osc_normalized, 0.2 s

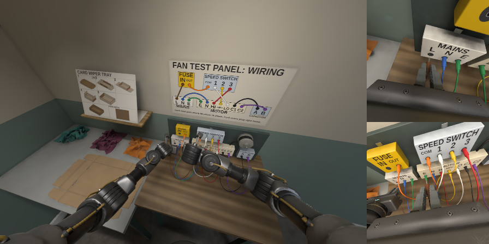R 587 -71 1058, 68 -17 -71, -24 -97 0, 10. L 700 77 927, 68 -17 -71, -24 -97 0, 10. Base. Head 0 40. Camera 135 0 1641, 77 0 -64, 0 -100 0

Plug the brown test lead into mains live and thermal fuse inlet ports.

[-0.004, 0.000, -0.002, 0.000, 0.000, 0.000, 1.00, 0.014, -0.013, -0.001, 0.000, 0.000, 0.000, 1.00, 0.000, 0.000, 0.000, 0.000, 0.000]
